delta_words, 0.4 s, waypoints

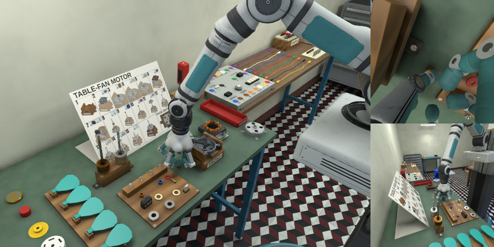R 9 734 805, 0 100 0, -94 0 -34, 20, tips 0 1 146, 25 -8 108, 15 22 109, -16 21 109, -26 -8 108. Base. Camera 761, 2 57 82, 100 -4 0

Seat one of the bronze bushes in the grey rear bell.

R left 4 down 3 near 10t500500501i500500500m500500500r500500500l500500500 B500500500
